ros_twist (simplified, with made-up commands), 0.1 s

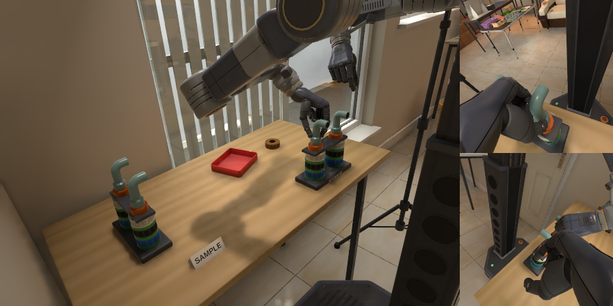R 267 -273 248, -34 -12 -93, -34 94 0, 22, tips 15 21 125, 15 72 126, 7 43 74, -9 40 66, -21 39 59. L 247 -43 164, -26 25 -93, 71 70 0, 7, tips 17 -31 124, 16 -61 126, 7 -45 63, -10 -43 56, -22 -42 51. Base. Camera -208 634 534, 70 -54 -46, -65 -76 -9

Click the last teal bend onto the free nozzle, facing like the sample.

right_twist: {linear: {x: 0.000, y: 0.000, z: 0.000}, angular: {x: 0.00, y: 0.00, z: 0.00}}
right_gripper: {position: 0.022}
right_thumb: {thumb_x: 0.000, thumb_y: 0.000, thumb_z: 0.000}
right_index: {index_x: 0.000, index_y: 0.000, index_z: 0.000}
right_middle: {middle_x: 0.000, middle_y: 0.000, middle_z: 0.000}
right_ring: {ring_x: 0.000, ring_y: 0.000, ring_z: 0.000}
right_little: {little_x: 0.000, little_y: 0.000, little_z: 0.000}
left_twist: {linear: {x: 0.001, y: -0.002, z: -0.019}, angular: {x: 0.00, y: 0.00, z: 0.00}}
left_gripper: {position: 0.000}
left_thumb: {thumb_x: 0.000, thumb_y: 0.000, thumb_z: 0.000}
left_index: {index_x: 0.000, index_y: 0.000, index_z: 0.000}
left_middle: {middle_x: 0.000, middle_y: 0.000, middle_z: 0.000}
left_ring: {ring_x: 0.000, ring_y: 0.000, ring_z: 0.000}
left_little: {little_x: 0.000, little_y: 0.000, little_z: 0.000}
cmd_vel: {linear: {x: 0.000, y: 0.000}, angular: {z: 0.00}}
